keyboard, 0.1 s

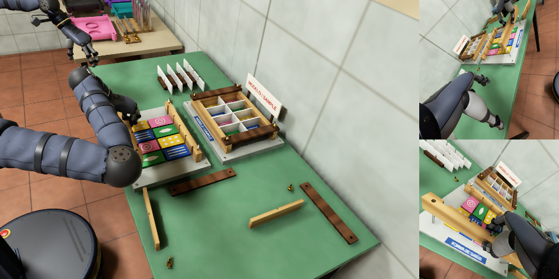R -226 665 765, 0 100 -1, 90 1 44, 15, tips 15 31 124, 24 61 125, 7 61 125, -10 42 56, -22 42 51. L -463 628 1093, 1 100 0, -95 1 32, 96, tips 15 9 124, 24 -102 125, 6 -102 125, -10 -41 66, -21 -39 60. Base. Camera 801, 6 68 73, 100 -9 0

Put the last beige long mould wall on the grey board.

R> d1 f2 x15
